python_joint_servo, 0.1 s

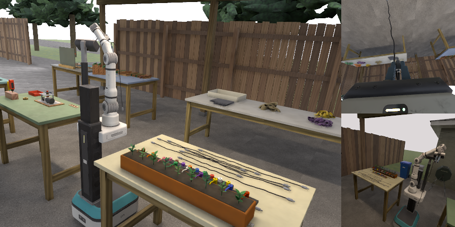R joints -77 -7 64 -48 106 61, 285 262 689, 72 -5 -69, 8 100 1, 14. Torso joints 502. Base. Camera -1306 -1665 816, 77 57 -29, 61 -79 6
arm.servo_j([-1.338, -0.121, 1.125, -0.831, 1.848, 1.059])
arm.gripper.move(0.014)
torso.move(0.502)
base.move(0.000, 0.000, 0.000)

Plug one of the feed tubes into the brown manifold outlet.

arm.gripper.move(0.000)
base.move(0.008, 0.000, 0.000)
